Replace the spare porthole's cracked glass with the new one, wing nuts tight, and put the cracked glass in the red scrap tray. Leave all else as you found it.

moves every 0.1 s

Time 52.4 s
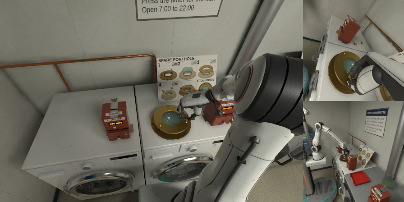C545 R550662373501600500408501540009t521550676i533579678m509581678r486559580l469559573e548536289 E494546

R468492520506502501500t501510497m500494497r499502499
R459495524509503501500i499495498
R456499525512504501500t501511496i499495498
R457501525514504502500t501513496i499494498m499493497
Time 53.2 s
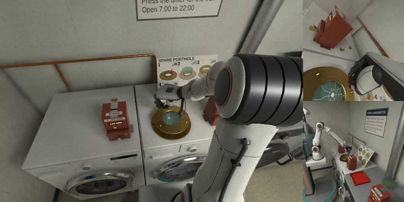C545 R515663396497596528413483547009t521550676i534579678m509581678r485561580l469559572e540536291 E494546

R458507528504504505500
R458507528499504504500
R457506530495504503500
R458506530492505502500
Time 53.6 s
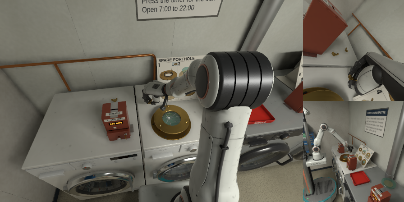C545 R496666409494596526417481552009t521550676i534579678m509581678r485561580l469559572e535541302 E494546

R460507528490504500500
R461507527489504499500
R460508529490504498500
R458510531490504498500
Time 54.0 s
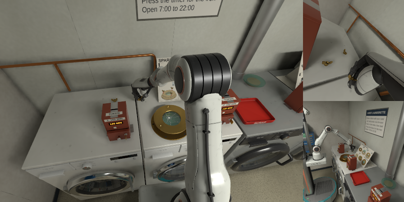C545 R479670420498600509420493559009t521550676i534579678m509581678r485561580l469559572e527550315 E494546

R460514528492503498500
R465517525495503499500
R475516517498502500500
R488512508
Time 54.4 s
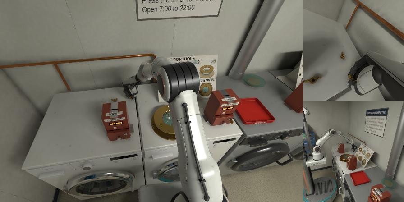C545 R465678429501600498422502562009t521550676i534579678m509581678r485561580l469559572e519563327 E494546

R497508503
R501504501
R501502499t501509498i499496499m500494498
hold
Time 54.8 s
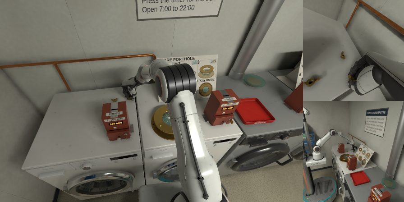C545 R463680431500600499422501563009t521549676i534579678m509581678r485561580l469559572e518564328 E494546

hold
Ri499495498
hold
R502501499t500504499i499498499m500498499
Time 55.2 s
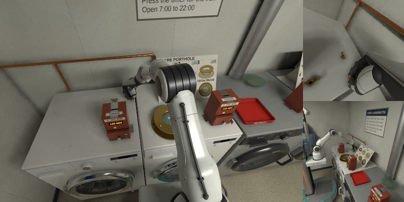C545 R463680431500600499422501563009t521549676i534579678m509581678r485561580l469559572e518564328 E494546

R502501500t500499500i500501500m500501500
Ri500501500m500501500
R502499499t500498500i500502500m500502500
R502496499t500497500i500502500m500502500
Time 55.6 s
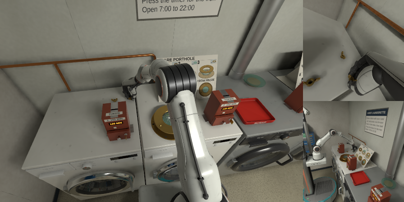C545 R464680431500600499422501563014t521547677i534581678m509583678r485561580l469559572e518564328 E494546

R502490499t500496500i500504500m500504500
R501481500502506500500t500491500i500511500m500510500r500498506l501497504
R501473501504514499500t500487500i500516500m500514500r500498505l501497508
R502473501505517499500t500484500i500518500m500516500r501498509l500499505
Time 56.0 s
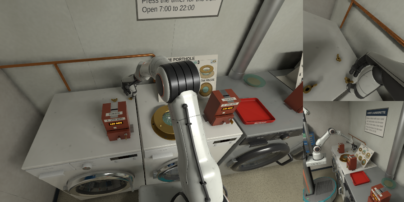C545 R464672431501600503431499572039t521536677i534595678m509596678r486559585l469556578e519559324 E494546

R503479500505515499500t500486500i500515500m500514500r500499506l500500503
R505485500504513500500t500493500r500499507l501500502
R504486500504512500500r500500503l501500502
R505486499504512499500r500500503l501500502
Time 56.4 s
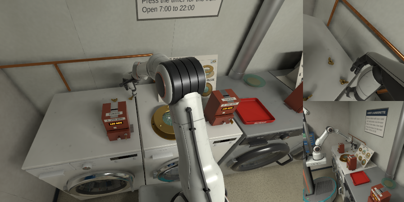C545 R466666432502600508447494584060t521526677i534607678m509607678r486558592l469556581e518553317 E494546

R505487498504511499500l500500502
R505490498504510500500l500500502
R506493497503509500500l500500502
R506495497503508500500
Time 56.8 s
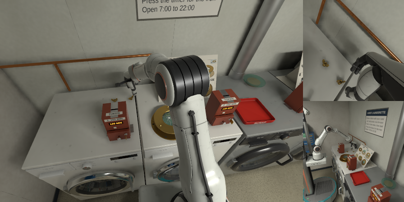C545 R468662432503599513460489591060t521526677i534607678m509607678r486558594l469556584e518550312 E494546

R506494496503508500500l501499501
R505494496503509500500l501499501
R506495496502509500500
R506495497502509500500
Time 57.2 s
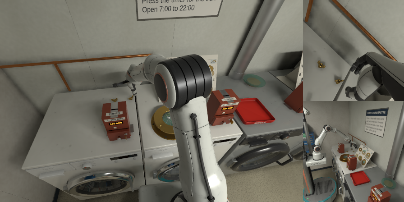C545 R470660431505599516472486595060t521526677i534607678m509607678r486558594l470555585e518548309 E494546

R508495495503510500500
R509496493504513500500
R511496491505515501500
R511495492505514501500
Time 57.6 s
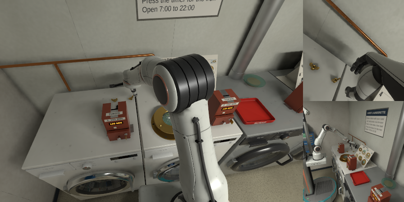C545 R474659428507597522491479597060t521526677i534607678m509607678r486558594l470555585e517546306 E494546

R512497490504517501500
R516497486505524501500
R519497482507531502500
R521498480507534502500
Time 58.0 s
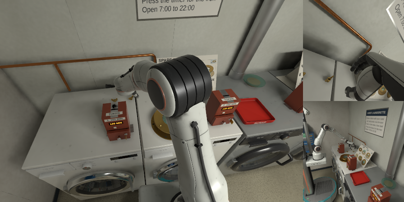C545 R481657423513595527528470591060t521526677i534607678m509607678r486558594l470555585e514545302 E494546

R520500480505535502500
R520500481503535501500
R520500480502535500500
R519501479501534500500
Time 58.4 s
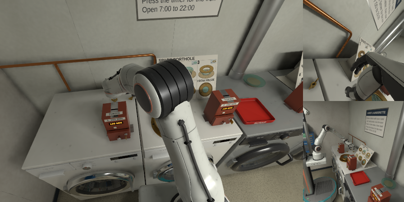C545 R490656415524594524570466563060t521526677i534607678m509607678r486558594l470555585e507548305 E494546

R519502478500534500500
R520502478499535500500
R520502477498535499500
R521503476498535499500
